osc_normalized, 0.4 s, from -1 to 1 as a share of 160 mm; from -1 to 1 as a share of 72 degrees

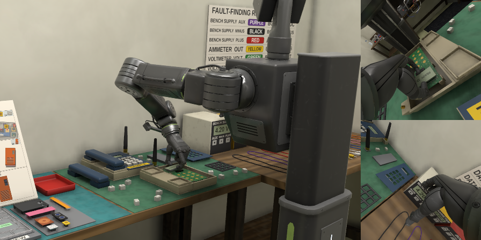R 427 -280 168, 0 0 -100, 98 17 0, 81, tips 13 -10 103, 18 89 104, 3 90 105, -11 90 102, -24 88 86. L 397 44 28, 1 7 -100, 100 -1 1, 14, tips 15 -20 91, 14 -56 92, 5 -38 53, -9 -35 47, -18 -35 43. Base. Camera -717 1119 526, 70 -68 -21, -69 -72 5

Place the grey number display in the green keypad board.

[0.000, 0.000, 0.000, 0.000, 0.000, 0.000, -1.00, 0.000, 0.000, 0.000, 0.000, 0.000, 0.000, 0.000, 0.000, 0.000, 0.000, 0.000, 0.000, 0.000, 0.000, 0.000, 0.001, -0.001, -0.014, 0.020, -0.003, 0.001, 1.00, 0.000, 0.000, 0.000, 0.000, 0.000, 0.000, 0.000, 0.000, 0.000, 0.000, 0.000, 0.000, 0.000, 0.000, 0.000, 0.000, 0.000, 0.000]
